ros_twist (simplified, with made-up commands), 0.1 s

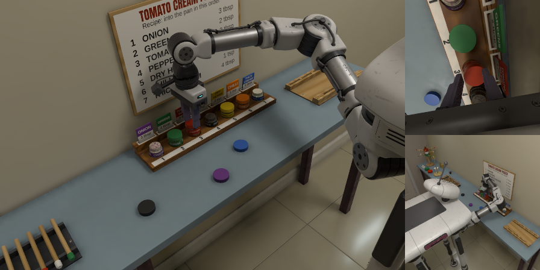R 698 197 785, 0 0 -100, 100 1 0, 35. Base. Camera 16 618 1379, 65 -43 -63, -61 -79 -8

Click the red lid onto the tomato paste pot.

twist: {linear: {x: 0.008, y: 0.002, z: -0.053}, angular: {x: 0.01, y: -0.03, z: 0.00}}
gripper: {position: 0.038}
cmd_vel: {linear: {x: 0.000, y: 0.000}, angular: {z: 0.00}}
